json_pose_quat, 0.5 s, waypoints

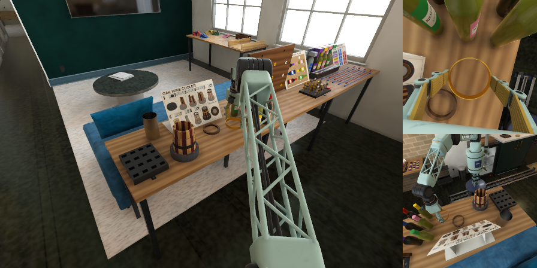R 858 -712 57, 1 -6 -100, -100 -5 -1, 124. Base. Camera 51 158 810, 65 -47 -59, -59 -81 0
{"arm": {"position": [0.858, -0.712, 0.057], "rotation": [0.017, 0.724, -0.690, 0.022], "gripper": 0.124}, "base": [0.000, 0.000, 0.000]}

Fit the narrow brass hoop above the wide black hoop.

{"arm": {"position": [0.856, -0.589, 0.145], "rotation": [0.019, 0.724, -0.689, 0.017], "gripper": 0.114}}
